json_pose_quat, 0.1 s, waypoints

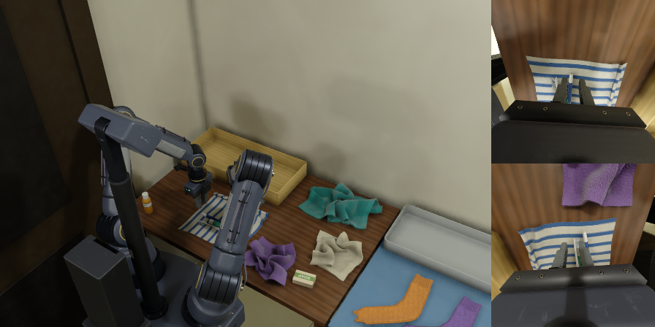R 420 -21 65, 0 0 -100, -100 0 0, 22. L 418 168 64, 0 0 -100, 100 -1 0, 22. Base. Camera -607 -828 1376, 62 47 -63, 57 -82 -5
{"right": {"position": [0.420, -0.021, 0.065], "rotation": [0.002, -0.706, 0.708, -0.001], "gripper": 0.022}, "left": {"position": [0.418, 0.168, 0.064], "rotation": [0.000, 0.710, 0.704, -0.001], "gripper": 0.022}, "base": [0.000, 0.000, 0.000]}

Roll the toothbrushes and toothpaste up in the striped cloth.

{"right": {"position": [0.388, -0.015, 0.065], "rotation": [0.001, -0.706, 0.708, 0.001], "gripper": 0.018}, "left": {"position": [0.389, 0.163, 0.064], "rotation": [-0.001, 0.707, 0.707, -0.002], "gripper": 0.018}}
